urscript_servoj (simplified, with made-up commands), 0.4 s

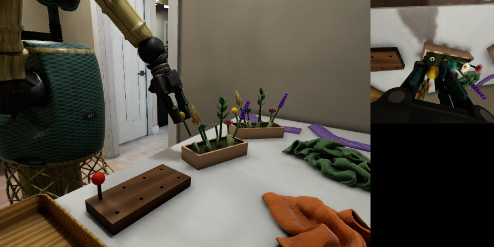R joints 162 2 33 127 -66 -27 116, 616 13 148, 48 2 -88, 43 87 25, 24. Torso joints 476. Camera 946 -607 334, -43 85 -29, 89 46 2
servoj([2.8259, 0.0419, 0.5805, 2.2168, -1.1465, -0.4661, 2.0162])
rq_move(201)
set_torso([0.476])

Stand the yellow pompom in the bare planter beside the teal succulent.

servoj([2.8020, 0.0344, 0.5728, 2.2074, -1.1725, -0.4581, 2.0346])
rq_move(204)
